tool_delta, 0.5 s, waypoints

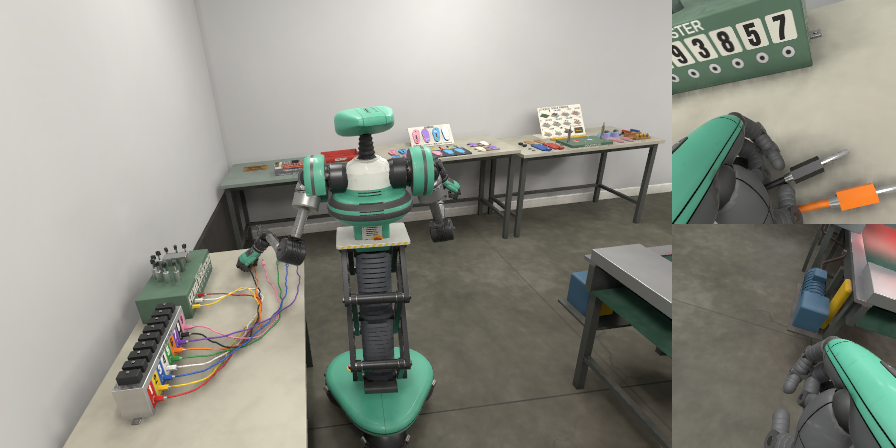R 495 732 1862, -9 94 32, 99 12 -8, 7, tips 18 31 106, 18 63 108, 6 43 74, -10 40 66, -22 39 60. L -512 945 1689, -13 94 30, 91 -1 42, 7, tips 17 -31 106, 18 -63 108, 7 -44 74, -10 -41 66, -22 -39 60. Base. Camera 1766, -4 40 91, 100 9 0

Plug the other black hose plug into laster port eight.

R500500500500500500501t500500501i500500500m500500500r500500499l500500500 L498499508501500499499t500498500i500503500m500501499r500500499l500500500 B500500500
